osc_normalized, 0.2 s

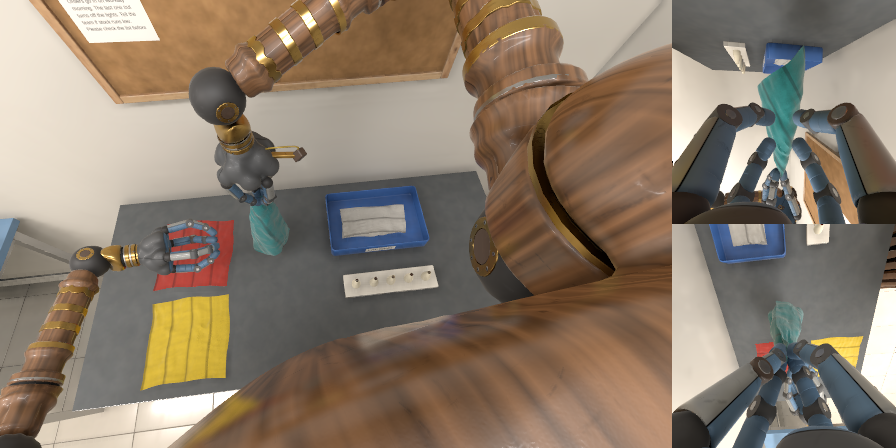R 502 -40 1258, 0 0 -100, -32 95 0, 1, tips 0 -7 182, 13 4 180, 4 14 183, -9 2 183. L 540 143 1071, -15 -94 -31, 73 11 -68, 40, tips 0 30 179, 30 0 179, 0 -30 179, -30 0 179. Base. Head -28 64. Camera 93 -27 1861, 38 -20 -90, -46 -89 0

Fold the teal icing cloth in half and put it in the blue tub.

[0.002, -0.007, 0.002, -0.001, 0.001, -0.110, 1.00, 0.000, 0.000, 0.000, 0.000, 0.000, 0.000, 0.000, 0.000, 0.000, 0.000, 0.000, 0.000, -0.013, 0.009, 0.000, -0.001, 0.002, 0.034, 0.59, 0.000, 0.000, 0.000, 0.000, 0.000, 0.000, 0.000, 0.000, 0.000, 0.000, 0.000, 0.000, 0.000, 0.000, 0.000, 0.000, 0.000]
